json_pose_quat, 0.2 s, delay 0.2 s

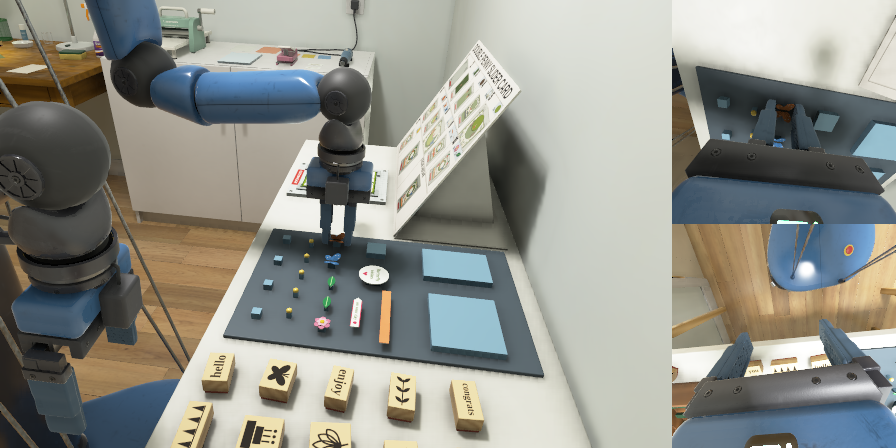R 230 -216 869, -8 0 -100, 0 100 0, 94. L 444 121 828, 0 0 -100, 100 -7 0, 25. Base. Camera 461 -508 1226, -3 86 -52, 100 6 4
{"right": {"position": [0.230, -0.216, 0.869], "rotation": [0.042, -0.001, -0.999, 0.000], "gripper": 0.094}, "left": {"position": [0.444, 0.121, 0.828], "rotation": [0.000, 0.733, 0.680, 0.000], "gripper": 0.025}, "base": [0.000, 0.000, 0.000]}

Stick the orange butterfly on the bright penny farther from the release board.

{"left": {"position": [0.445, 0.121, 0.829], "rotation": [0.001, 0.733, 0.681, 0.000], "gripper": 0.016}}
